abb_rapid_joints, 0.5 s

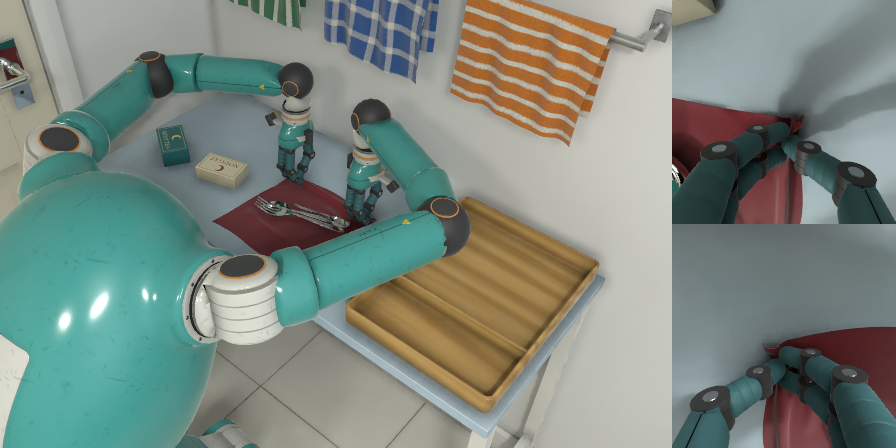R joints 112 51 -69 92 -89 93 66, 543 -92 18, -4 0 -100, -100 1 4, 0, tips 0 -7 146, 12 4 147, -12 2 146. L joints 110 52 -67 92 -90 94 64, 548 100 18, -3 -1 -100, 100 -1 -3, 0, tips 0 7 146, 12 -4 147, -12 -4 147. Torso joints 307. Base. Camera -294 -730 966, 56 47 -68, 65 -76 1
T_ROB_R: MoveAbsJ [112.0,51.3,-69.2,92.0,-88.9,93.3,66.1], vmax, fine, tool0;
T_ROB_R: g_MoveTo 0.0;
T_ROB_R: Set_thumb [0.0,-7.3,145.5];
T_ROB_R: Set_index [11.5,4.1,147.3];
T_ROB_R: Set_middle [-11.5,1.8,146.1];
T_ROB_L: MoveAbsJ [110.3,51.9,-66.8,92.0,-90.3,94.2,64.2], vmax, fine, tool0;
T_ROB_L: g_MoveTo 0.0;
T_ROB_L: Set_thumb [0.0,7.0,145.8];
T_ROB_L: Set_index [11.5,-3.8,147.2];
T_ROB_L: Set_middle [-11.5,-4.3,147.3];
Set_torso [306.7];
Set_base [0.0,0.0,0.0];

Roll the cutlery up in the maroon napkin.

T_ROB_R: MoveAbsJ [111.7,51.4,-69.3,92.4,-88.9,93.3,66.4], vmax, fine, tool0;
T_ROB_R: Set_thumb [0.0,2.6,142.0];
T_ROB_R: Set_index [11.5,-4.4,143.5];
T_ROB_R: Set_middle [-11.5,-4.5,143.8];
T_ROB_L: MoveAbsJ [109.9,52.0,-66.9,92.4,-90.3,94.1,64.4], vmax, fine, tool0;
T_ROB_L: Set_thumb [0.0,-3.2,140.9];
T_ROB_L: Set_index [11.5,5.1,143.3];
T_ROB_L: Set_middle [-11.5,4.4,143.4];
Set_base [0.2,0.0,0.0];
